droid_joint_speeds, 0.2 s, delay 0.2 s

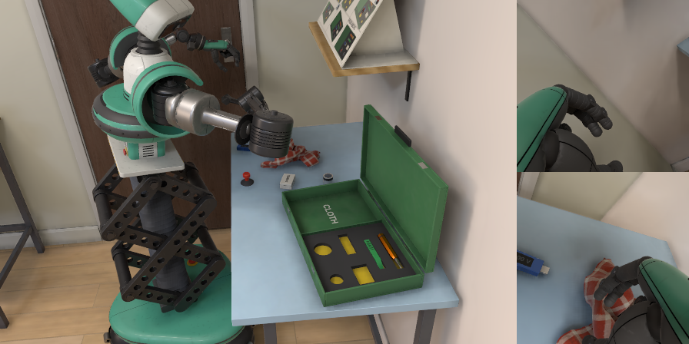R joints 93 60 -101 140 46 -58 55, 369 -68 87, -1 -1 -100, 80 60 -1, 41, tips 15 19 125, 23 75 126, 7 75 125, -10 40 66, -22 39 59. L joints -40 51 58 133 80 -48 -8, 418 389 192, 37 -10 -92, -89 23 -38, 36, tips 15 -22 124, 24 -73 125, 6 -72 125, -10 -40 66, -21 -39 60. Torso joints 223. Base. Camera -142 -1345 855, 29 79 -54, 92 -39 -7

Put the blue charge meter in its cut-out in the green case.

[-0.12, -0.71, 0.00, -0.32, -0.08, -0.03, 0.08, 0.58, 0.000, 0.000, 0.000, 0.000, 0.000, 0.000, 0.000, 0.000, 0.000, 0.000, 0.000, 0.000, 0.000, 0.000, 0.000, 0.00, 0.00, 0.00, 0.01, -0.01, 0.00, 0.02, 0.63, 0.000, 0.000, 0.000, 0.000, 0.000, 0.000, 0.000, 0.000, 0.000, 0.000, 0.000, 0.000, 0.000, 0.000, 0.000, -0.001, 0.000, 0.000, 0.00]
